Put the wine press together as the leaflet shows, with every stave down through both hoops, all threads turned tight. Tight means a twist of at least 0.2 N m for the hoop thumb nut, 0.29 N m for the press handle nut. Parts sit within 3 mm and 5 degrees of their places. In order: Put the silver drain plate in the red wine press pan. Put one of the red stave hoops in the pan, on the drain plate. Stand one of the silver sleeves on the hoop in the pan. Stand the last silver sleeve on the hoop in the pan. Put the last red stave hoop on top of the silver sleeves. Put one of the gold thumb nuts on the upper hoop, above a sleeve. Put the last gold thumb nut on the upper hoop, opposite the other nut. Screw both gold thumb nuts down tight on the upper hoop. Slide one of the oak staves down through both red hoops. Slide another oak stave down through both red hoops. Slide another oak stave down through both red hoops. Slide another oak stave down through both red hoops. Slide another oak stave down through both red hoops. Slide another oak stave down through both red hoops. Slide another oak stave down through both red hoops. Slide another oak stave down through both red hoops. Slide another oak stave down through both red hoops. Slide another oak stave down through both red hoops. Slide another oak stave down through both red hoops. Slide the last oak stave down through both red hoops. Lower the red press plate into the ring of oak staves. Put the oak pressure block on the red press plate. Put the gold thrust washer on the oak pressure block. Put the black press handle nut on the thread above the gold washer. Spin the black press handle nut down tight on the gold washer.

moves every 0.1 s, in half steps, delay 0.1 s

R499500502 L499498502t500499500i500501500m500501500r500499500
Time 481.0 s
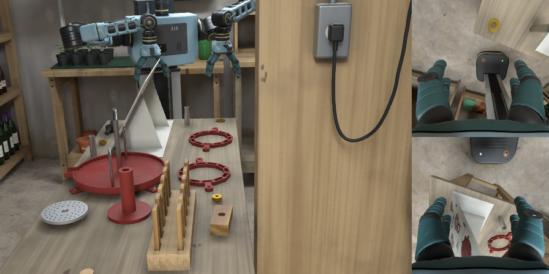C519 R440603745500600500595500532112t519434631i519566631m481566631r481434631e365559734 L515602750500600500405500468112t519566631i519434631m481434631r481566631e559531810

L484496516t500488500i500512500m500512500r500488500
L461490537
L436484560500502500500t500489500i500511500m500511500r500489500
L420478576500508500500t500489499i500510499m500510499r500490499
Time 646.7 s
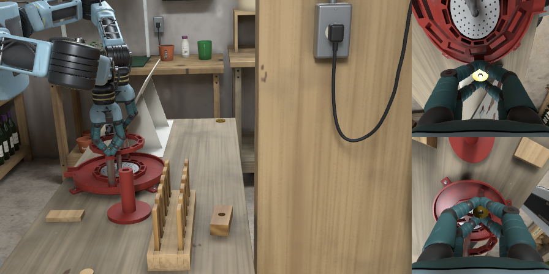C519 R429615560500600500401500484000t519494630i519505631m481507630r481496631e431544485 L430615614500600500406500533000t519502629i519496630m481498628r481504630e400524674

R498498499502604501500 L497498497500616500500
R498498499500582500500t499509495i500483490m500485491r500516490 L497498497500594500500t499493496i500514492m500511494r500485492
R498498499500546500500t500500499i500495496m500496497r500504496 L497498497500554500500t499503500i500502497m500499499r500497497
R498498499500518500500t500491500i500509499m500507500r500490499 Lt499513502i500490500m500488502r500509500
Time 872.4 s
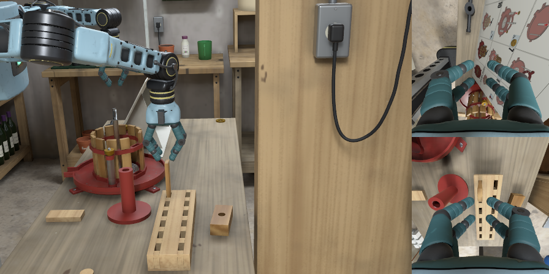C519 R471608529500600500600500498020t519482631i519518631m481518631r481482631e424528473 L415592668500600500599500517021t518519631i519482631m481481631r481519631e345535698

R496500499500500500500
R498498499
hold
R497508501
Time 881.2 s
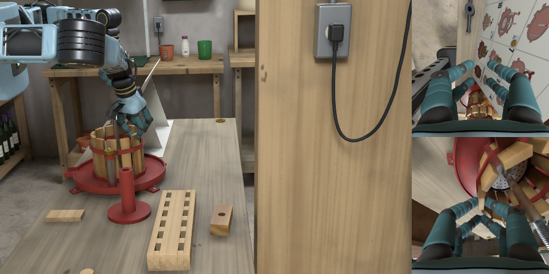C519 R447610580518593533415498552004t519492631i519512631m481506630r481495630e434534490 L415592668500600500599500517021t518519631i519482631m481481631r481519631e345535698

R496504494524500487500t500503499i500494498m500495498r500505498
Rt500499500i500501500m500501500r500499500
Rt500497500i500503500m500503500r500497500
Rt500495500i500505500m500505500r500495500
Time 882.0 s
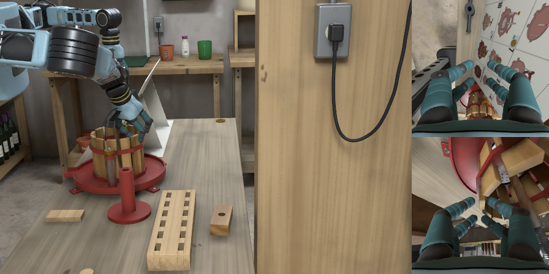C519 R447611580523588542415497552021t519483631i519520631m481513630r481485631e432537485 L415592668500600500599500517021t518519631i519482631m481481631r481519631e345535698

R494488494m500511502
R493478491497500501500m500504501
R492478487490500505500m500498500
R490484486479500512500m500495500
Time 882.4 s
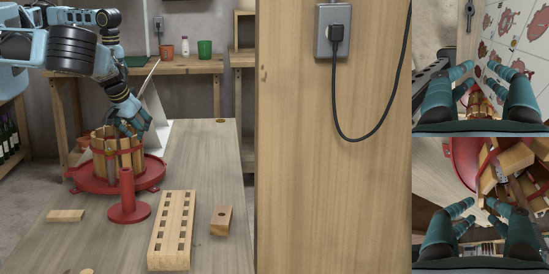C519 R446608579522589540415498552019t519483631i519517631m481522631r481483631e431535484 L415592668500600500599500517021t518519631i519482631m481481631r481519631e345535698

R489492488471500517500e516470544
R493496491466500520500e519470553
R492498493464498519500
R492496493464498519500
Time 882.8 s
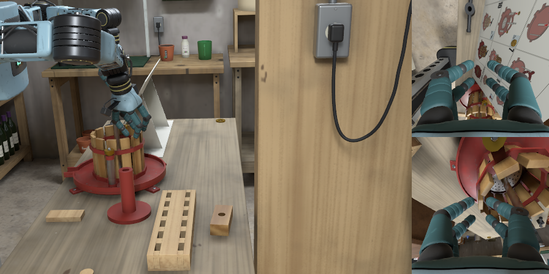C519 R444607577512597522415498552019t519483631i519517631m481518631r481483631e434530492 L415592668500600500599500517021t518519631i519482631m481481631r481519631e345534698

R490496492463500521500
R491496490466500520500
R494498494476500513500
hold
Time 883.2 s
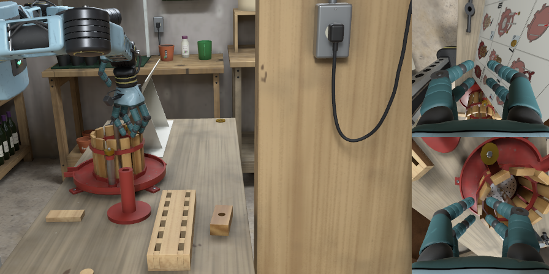C519 R443607575500600502415499552019t519483631i519517631m481517631r481483631e437529501 L415592668500600500599500517021t518519631i519482631m481481631r481519631e345535698

hold
hold
hold
R497496497
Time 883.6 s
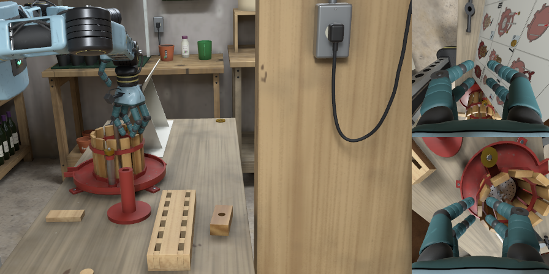C519 R443607575500600501415500552019t519483631i519517631m481517631r481483631e437529502 L415592668500600500599500517021t518519631i519482631m481481631r481519631e345535698

R497482497
R498464493t500494500i500506500m500506500r500494500
R500446475500506500500t500488500i500512500m500512500r500488500
R500438451500514500500
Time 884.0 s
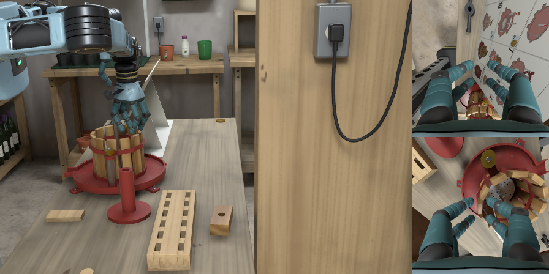C519 R443602574500600501415500553028t519478631i519521631m481521631r481479631e436526500 L415592668500600500599500517021t518519631i519482631m481481631r481519631e345535698

R502440422500522500500e473468425
R502446403500528500500e464472411
R503464391499532502500e455484404
R503488384497534501500
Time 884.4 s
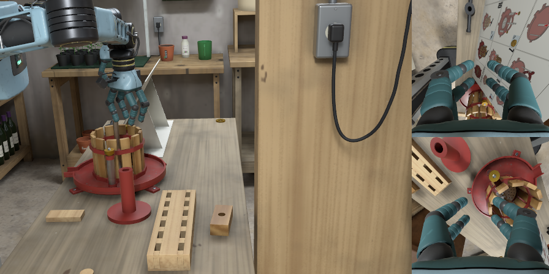C519 R443592559501600501424500565042t519471631i519529631m481529631r481471631e430522484 L415592668500600500599500517021t518519631i519482631m481481631r481519631e345534698

R503516382497536501500
R504536387497536501500
R504554393497534501500
R502566403497530501500
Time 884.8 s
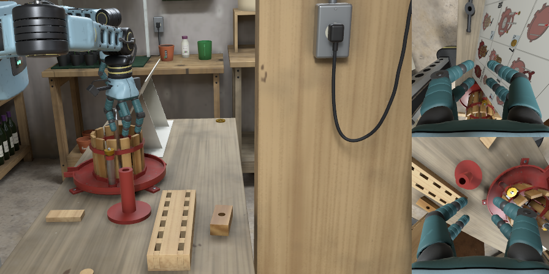C519 R444597539500600501440499580042t519471631i519529631m481529631r481471631e420526468 L415592668500600500599500517021t518519631i519482631m481481631r481519631e345534698

R501572426498522499500
R498568451498514499500
R498546476e493510491
hold
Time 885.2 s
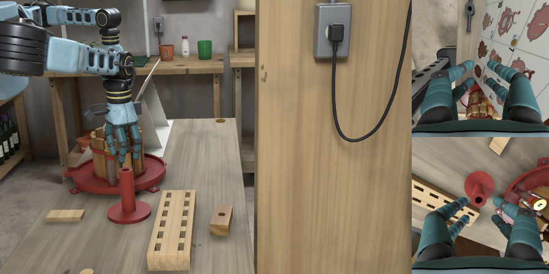C519 R445609529500600500449500586042t519471631i519529631m481529631r481471631e414531462 L415591668500600500599500517021t518519631i519482631m481481631r481519631e345534698

hold
R498500499
hold
R498504499
R498520499
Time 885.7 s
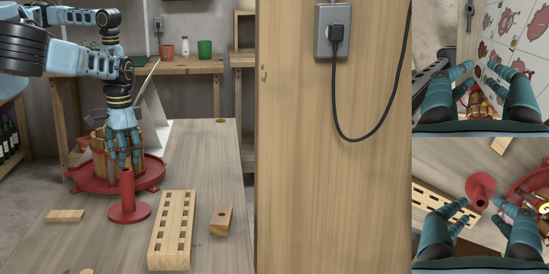C519 R445609528500600500449500586042t519471631i519529631m481529631r481471631e415531462 L415592668500600500599500517021t518519631i519482631m481481631r481519631e345534698

R498540499
R498550499
R498550499
R498532499
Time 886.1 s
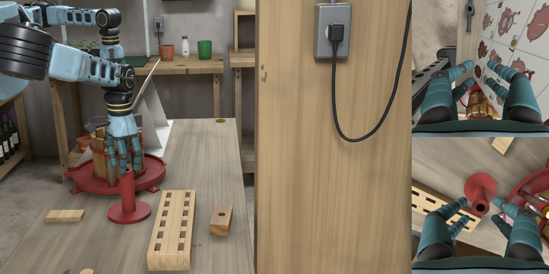C519 R445616529500600500449500586042t519471631i519529631m481529631r481471631e417533464 L415592668500600500599500517021t518519631i519482631m481481631r481519631e345534698

hold
R496502499
Rt500505500i500495500m500495500r500505500
hold
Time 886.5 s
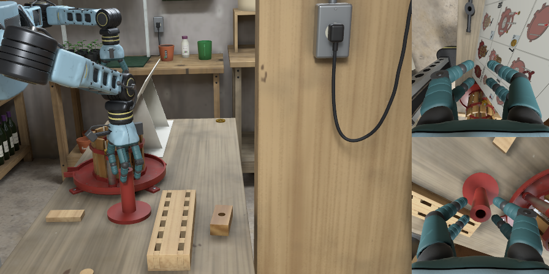C519 R445619529500600500449500586042t519471631i519529631m481529631r481471631e417534464 L415592668500600500599500517021t518519631i519482631m481481631r481519631e345534698

Ri500495500m500495500r500505500
Rt500505500i500495500m500494500r500505500
Rt500504500i500495500m500494500r500505500
Rt500504500i500495500m500494500r500505500
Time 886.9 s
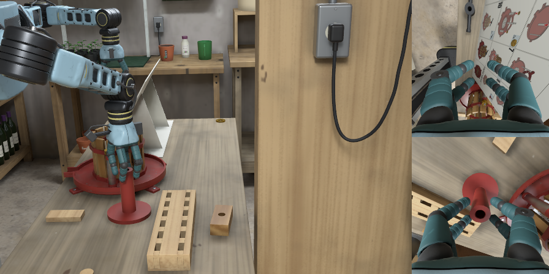C519 R445619529500600500449500586030t519477631i519523631m481523631r481477631e417534464 L415592668500600500599500517021t518519631i519482631m481481631r481519631e345534698

Rt500504500i500495500m500494500r500505500
Rt500504500i500495500m500494500r500505500
Rt500504500i500495500m500494500r500505500
Rt500504500i500495500m500494500r500505500
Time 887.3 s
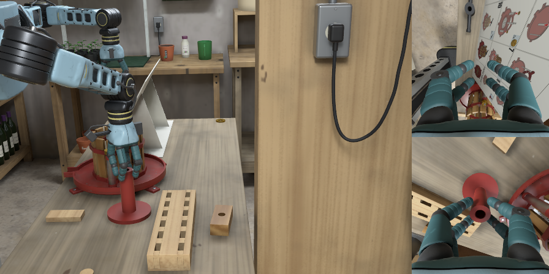C519 R445619529500600500449500586020t519482631i519518631m481517631r481482631e417534464 L415592668500600500599500517021t518519631i519482631m481481631r481519631e345534698

Rt500504500i500495500m500500499r500500499
Rt500504500i500499500r500499500
Rt500502499i500495498m500493497r500506498
Rt500506497i500488495m500485495r500514495
Rt500507497i500485494m500482494r500517494
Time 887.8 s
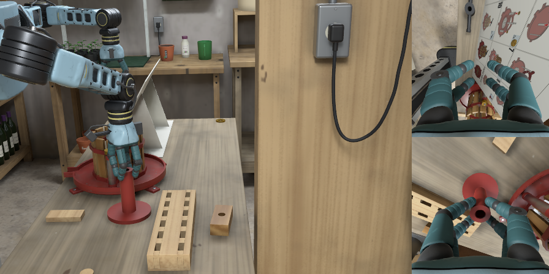C519 R445619529500600500449500586013t519486630i519515631m481514631r481484631e417534464 L415592668500600500599500517021t518519631i519482631m481481631r481519631e345534698

Rm500484494
Rm500486495
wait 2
R498482499
R497462501
R495434513500496500500m500485494r500516494
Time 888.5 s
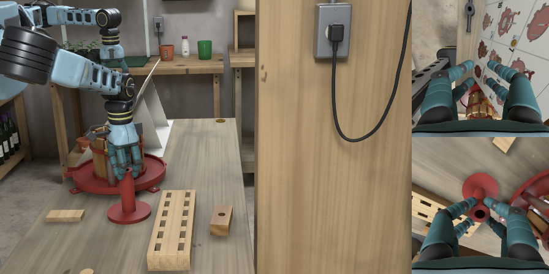C519 R445618529500600500449500586011t519486630i519513631m481513631r481484631e416534463 L415592668500600500599500517021t518519631i519482631m481481631r481519631e345534698

R490410528500490500500t499508497i500485494m500484493r500518493e502468505
R486392540500486500500t499509496i500483492m500482491r500520491e510460514
R486380546500484500500t499510496i500482492m500481491r500521491e512452519
R485376550500482500500i500483492
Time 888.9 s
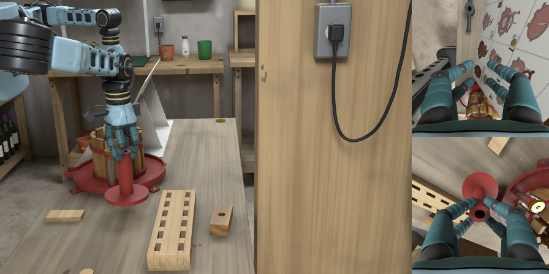C519 R443603533501600500444500583010t519487630i519513631m481512631r481485631e417527464 L415591668500600500599500517021t518519631i519482631m481481631r481519631e345534698

R484378552499480502500
R482380557499480502500
R482384564499478502500
R479388573502478501500e528444559
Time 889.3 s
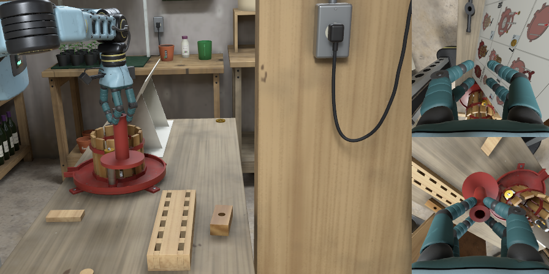C519 R441581543501600500435501576010t519487630i519513631m481512631r481485631e421519471 L415592668500600500599500517021t518519631i519482631m481481631r481519631e345535698

R477392579502476501500e526442564
R475396584502478501500e525442574
R471402587500478500500e522446582
R471416596500480500500e522450593
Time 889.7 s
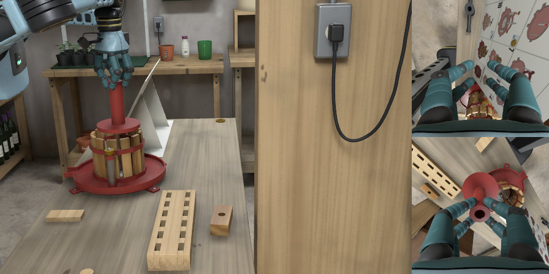C519 R437563557500600500425500566010t519487630i519513631m481512631r481485631e425509483 L415592668500600500599500517021t518519631i519482631m481481631r481519631e345534698

R470436604502480501500e522460601
R467474611502482501500e522474607
R467510611502482501500e520490607
R473538588502486501500e518504587
